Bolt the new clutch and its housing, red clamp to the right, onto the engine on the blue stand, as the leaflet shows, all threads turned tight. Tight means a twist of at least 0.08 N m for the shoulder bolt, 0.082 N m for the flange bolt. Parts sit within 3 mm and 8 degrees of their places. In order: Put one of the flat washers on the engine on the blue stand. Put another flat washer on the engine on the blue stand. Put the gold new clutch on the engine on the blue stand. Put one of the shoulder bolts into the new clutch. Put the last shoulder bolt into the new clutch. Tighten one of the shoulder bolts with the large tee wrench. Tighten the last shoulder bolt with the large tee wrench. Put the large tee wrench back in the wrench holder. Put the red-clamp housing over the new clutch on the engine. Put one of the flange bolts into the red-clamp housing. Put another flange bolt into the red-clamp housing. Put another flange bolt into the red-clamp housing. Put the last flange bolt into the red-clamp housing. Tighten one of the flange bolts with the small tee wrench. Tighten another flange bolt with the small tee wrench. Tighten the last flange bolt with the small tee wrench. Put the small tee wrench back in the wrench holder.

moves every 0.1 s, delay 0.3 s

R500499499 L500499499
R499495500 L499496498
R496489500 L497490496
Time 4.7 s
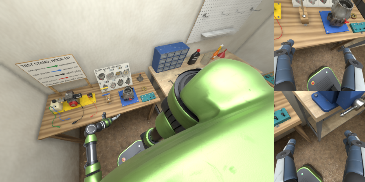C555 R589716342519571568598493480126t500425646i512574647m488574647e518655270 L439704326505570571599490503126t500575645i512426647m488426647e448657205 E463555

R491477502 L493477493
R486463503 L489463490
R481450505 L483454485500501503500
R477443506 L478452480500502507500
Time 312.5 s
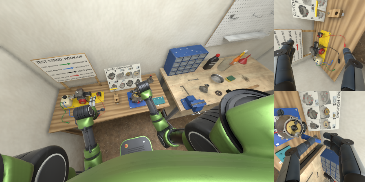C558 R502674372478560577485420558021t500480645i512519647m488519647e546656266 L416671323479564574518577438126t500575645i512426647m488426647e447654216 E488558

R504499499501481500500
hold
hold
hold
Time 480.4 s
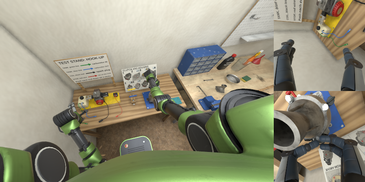C558 R545713390505600497405506529000t500491629i512509631m488508630e540636314 L383671310453565560539576449126t500575645i512426647m488426647e451655222 E488558

hold
R500500498
R500499498
R500497498
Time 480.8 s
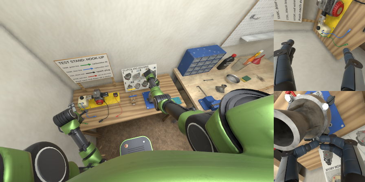C558 R545713390506600497405506529000t500491629i512509631m488508630e539636315 L383671310453565560539576449126t500575645i512426647m488426647e451655222 E488558

R500494499
R500491499
R500489499
R501491499
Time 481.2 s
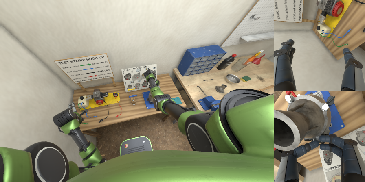C558 R545713390505600497405506529000t500491630i512509631m488508630e540637314 L383671310453565560539576449126t500575645i512426647m488426647e451655222 E488558

R501493499
hold
hold
hold
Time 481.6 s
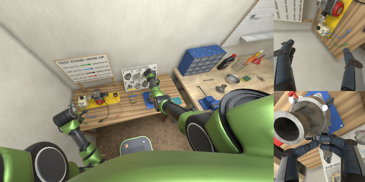C558 R545710390505600498405506529000t500491630i512509631m488508630e540637313 L383671310453565560539576449126t500575645i512426647m488426647e451655222 E488558

R500501499498500499500
R500502499496500499500
R500503499
R500503499
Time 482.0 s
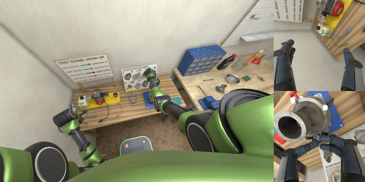C558 R545709390506600497405506529000t500491630i512509631m488508630e540637313 L383671310453565560539576449126t500575645i512426647m488426647e451655222 E488558

R500503499499500500500
R500502499
R500502499
hold
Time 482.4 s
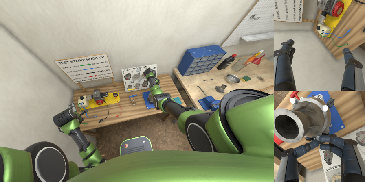C558 R545711390506600494405508529000t500491630i512509631m488508630e539635316 L383671310453565560539576449126t500575645i512426647m488426647e451655222 E488558

hold
hold
R500500499501500499500
R500500498501500498500
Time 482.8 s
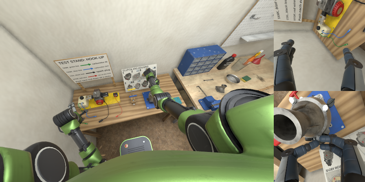C558 R545712390506600493405508529000t500491630i512509631m488508630e539634317 L383671310453565560539576449126t500575645i512426647m488426647e451655222 E488558

R500501498501500498500
R500502498
R500503499
R500503499
hold
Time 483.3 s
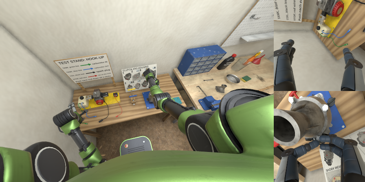C558 R545712390508599494405510529000t500491630i512509631m488508630e539634316 L383671310453565560539576449126t500575645i512426647m488426647e451655222 E488558

R501501499
hold
hold
hold
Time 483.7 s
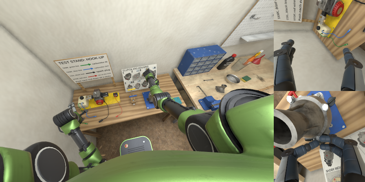C558 R545713390508599494405510529000t500491630i512509631m488508630e538634317 L383671310453565560539576449126t500575645i512426647m488426647e451655222 E488558

R500501498
hold
R500502498
hold
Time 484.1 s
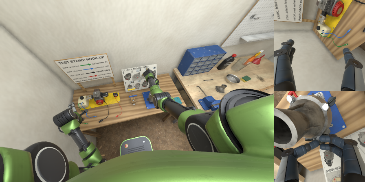C558 R545713390508599494405510529000t500491629i512509631m488508630e539634317 L383671310453565560539576449126t500575645i512426647m488426647e451655222 E488558

hold
hold
R500501498
R500499498
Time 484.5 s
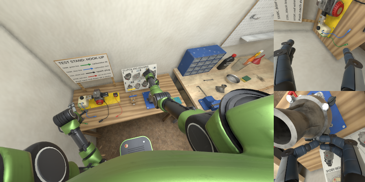C558 R545713390508599494405510529000t500491629i512509631m488508630e538634317 L383671310453565560539576449126t500575645i512426647m488426647e451655222 E488558

R500497498
R500494498
R500491498
R500490498t500503498i500499499
R500491498
R501493499
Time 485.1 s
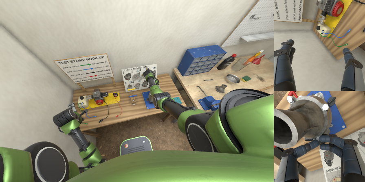C558 R545713390508599494405510529000t500491630i512509631m488508630e539634316 L383671310453565560539576449126t500575645i512426647m488426647e451655222 E488558

hold
hold
hold
R500499499t500501500i500497499
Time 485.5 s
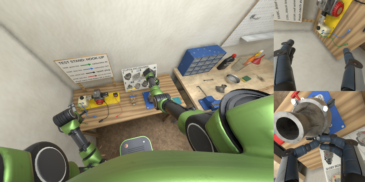C558 R545710390508599494405510529000t500492629i512510631m488508630e539635315 L383671310453565560539576449126t500575645i512426647m488426647e451655222 E488558

hold
hold
hold
R500501498502500500500
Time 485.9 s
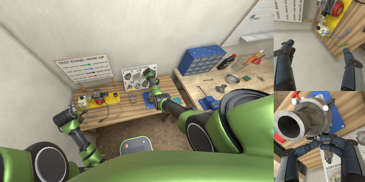C558 R545710390508599494405510529000t500492629i512510631m488508630e539635315 L383671310453565560539576449126t500575645i512426647m488426647e451655222 E488558

R501502498503499500500
R501503497503499501500
hold
R500502498
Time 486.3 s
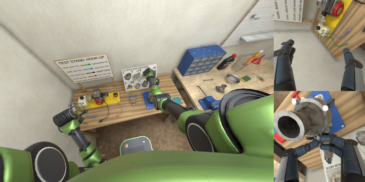C558 R545710390508600495405510529000t500492629i512509631m488508630e539635315 L383671310453565560539576449126t500575645i512426647m488426647e451655222 E488558

R500502499501500500500
R500502499
R500501499
R500501499
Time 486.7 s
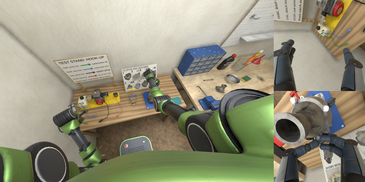C558 R545711390508600497405508529000t500492629i512509631m488508630e539637313 L383671310453565560539576449126t500575645i512426647m488426647e451655222 E488558

hold
hold
hold
R501499499
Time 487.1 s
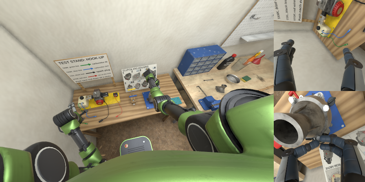C558 R545712390508600498405508529000t500492629i512509631m488508630e539637313 L383671310453565560539576449126t500575645i512426647m488426647e451655222 E488558

R501499500
R501498500
R501497501
R501495500
R500494500
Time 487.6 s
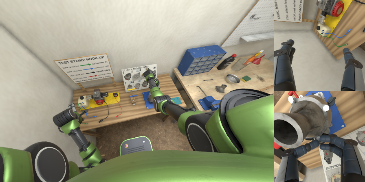C558 R545712390508600498405508529000t500492629i512509631m488508630e539637313 L383671310453565560539576449126t500575645i512426647m488426647e451655222 E488558

R500494499
R500495498
R500496498
hold
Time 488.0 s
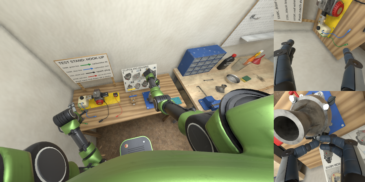C558 R545711390508600498405508529000t500492629i512509631m488508630e539637313 L383671310453565560539576449126t500575645i512426647m488426647e451655222 E488558

hold
hold
R501501499497501501500
R501502500495501501500
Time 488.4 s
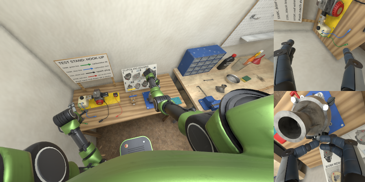C558 R545709390508600498405508529000t500492629i512509631m488508630e539637313 L383671310453565560539576449126t500575645i512426647m488426647e451655222 E488558

R501503500
R500503499
R500503499
R500502498
R500502498
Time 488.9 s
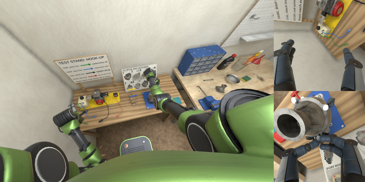C558 R545710390507600494405509529000t500492629i512509631m488508630e539635316 L383671310453565560539576449126t500575645i512426647m488426647e451655222 E488558

hold
hold
hold
R500500500
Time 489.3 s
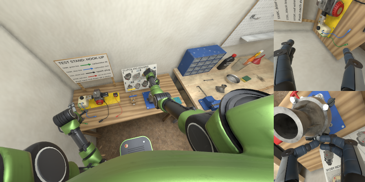C558 R545711390507600493405509529000t500492629i512509631m488508630e539634316 L383671310453565560539576449126t500575645i512426647m488426647e451655222 E488558

R500500500499500501500
R500501499
R501502499
R501503499
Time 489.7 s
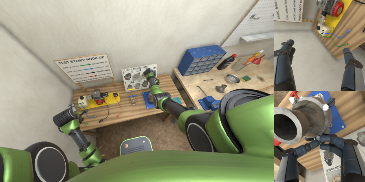C558 R545712390507600493405509529000t500492629i512509631m488508630e539634317 L383671310453565560539576449126t500575645i512426647m488426647e451655222 E488558

R501502499
R500502499
hold
hold
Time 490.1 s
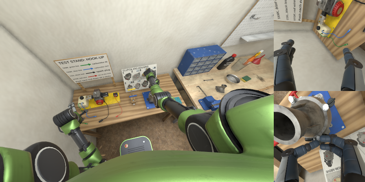C558 R545713390506600492405508529000t500492629i512509631m488508630e539633318 L383671310453565560539576449126t500575645i512426647m488426647e451655222 E488558

hold
Ri500498499
Rt500501500i500499500
Rt500499500i500501500m500501500
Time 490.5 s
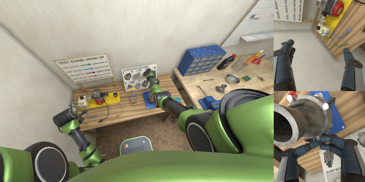C558 R545713390506600492405508529000t500492629i512509631m488508630e539633318 L383671310453565560539576449126t500575645i512426647m488426647e451655222 E488558

Rt500497500i500502500m500503500
Rt500496500i500504500m500504500
Rt500494500i500505500m500505501
Rm500504501
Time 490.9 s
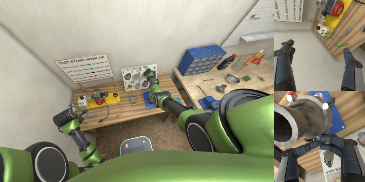C558 R545713390506600492405508529002t500491630i512510631m488509630e539633318 L383671310453565560539576449126t500575645i512426647m488426647e451655222 E488558

hold
hold
Rm500501500
hold
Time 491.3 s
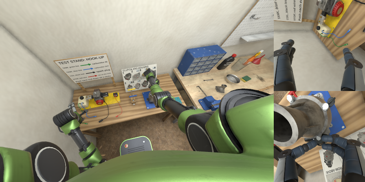C558 R545713390506600492405508529012t500485630i512515631m488513630e539633318 L383671310453565560539576449126t500575645i512426647m488426647e451655222 E488558

hold
R500497499
R500493499
R500487501
R500483503
R500482504
R500485503
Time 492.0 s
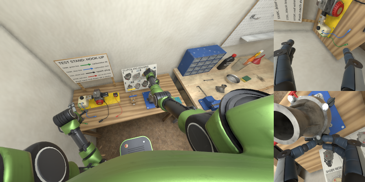C558 R545712390506600492405508529013t500485630i512515631m488514630e539633318 L383671310453565560539576449126t500575645i512426647m488426647e451655222 E488558

R500491502
hold
R500498499
hold
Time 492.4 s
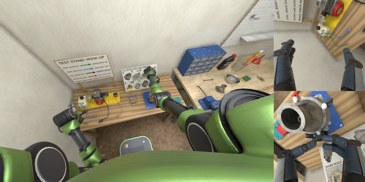C558 R545707392506600492405508529013t500485630i512515631m488514630e539633318 L383671310453565560539576449126t500575645i512426647m488426647e451655222 E488558

hold
R500499499
Rt500497503i500502502m500503503
Rt500485512i500514511m500515512
Rt500463518i500536517m500536518
Rt500450513i500548513m500549513
Rt500456504i500544504m500544504
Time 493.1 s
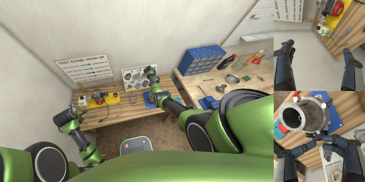C558 R545706392506600492405508529016t500483631i512516632m488516632e539633318 L383671310453565560539576449126t500575645i512426647m488426647e451655222 E488558

hold
Rt500488498i500513498m500513498
Rm500505499
hold
